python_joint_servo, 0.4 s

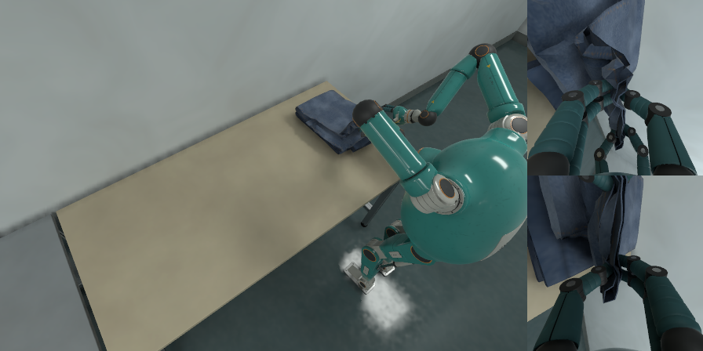R joints 115 57 -122 138 16 -73 129, 486 -132 169, 84 11 -54, 54 4 84, 0, tips 0 -9 146, 12 7 147, -12 7 147. L joints 121 33 -117 124 -155 71 131, 488 -21 166, 81 -25 -53, 51 -15 85, 1, tips 0 11 146, 12 -8 148, -12 -6 148. Torso joints 472. Base. Camera -20 960 1195, 43 -35 -83, -59 -81 3
right.servo_j([2.013, 0.986, -2.127, 2.403, 0.274, -1.281, 2.248])
right.gripper.move(0.000)
right.move_thumb(0.000, -0.009, 0.146)
right.move_index(0.012, 0.007, 0.147)
right.move_middle(-0.012, 0.007, 0.147)
left.servo_j([2.106, 0.571, -2.038, 2.172, -2.710, 1.231, 2.278])
left.gripper.move(0.001)
left.move_thumb(0.000, 0.011, 0.146)
left.move_index(0.012, -0.008, 0.148)
left.move_middle(-0.012, -0.006, 0.148)
torso.move(0.472)
base.move(0.000, 0.000, 0.000)

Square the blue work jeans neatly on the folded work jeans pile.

right.servo_j([1.970, 0.970, -2.131, 2.403, 0.236, -1.309, 2.262])
right.move_thumb(0.000, 0.023, 0.125)
right.move_index(0.012, -0.019, 0.132)
right.move_middle(-0.012, -0.018, 0.132)
left.servo_j([2.072, 0.553, -2.041, 2.167, -2.727, 1.252, 2.288])
left.gripper.move(0.000)
left.move_thumb(0.000, -0.023, 0.125)
left.move_index(0.012, 0.019, 0.133)
left.move_middle(-0.012, 0.020, 0.132)
